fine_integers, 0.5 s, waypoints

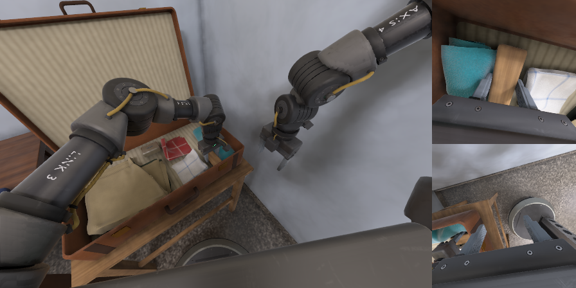R 394 -247 187, 0 1 -100, -90 -43 0, 81. L 542 -54 36, 0 0 -100, -46 89 0, 49. Base. Head -9 49. Camera 127 -12 602, 65 -10 -75, -15 -99 0
39360,-24668,18686,-26497,16808,113,8083,54243,-5367,3562,-7464,30500,10,4899,0,0,0,-1502,8513

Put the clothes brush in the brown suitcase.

39367,-24658,18693,-26498,16808,115,8082,54273,-5387,3773,-7598,30478,22,6399,1,0,-2,-1498,8513
